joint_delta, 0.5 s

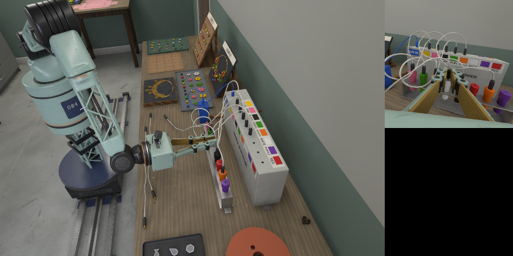R joints 12 65 95 108 77 19, 1005 117 140, 54 83 -11, 84 -55 0, 11. Torso joints 140. Camera 1434 -450 844, -51 55 -66, 77 63 -7

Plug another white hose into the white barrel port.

R497505498498472501489 T499
